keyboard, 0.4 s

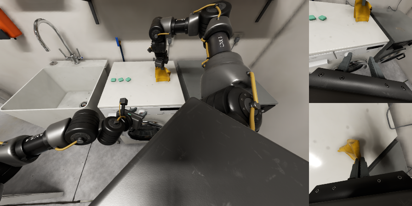R 59 439 673, 16 91 38, 36 -41 84, 3. L -76 452 296, 34 58 74, 91 0 -41, 50. Camera 556, 0 79 62, 100 0 0

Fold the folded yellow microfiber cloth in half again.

R> a1 f1 w1 x1
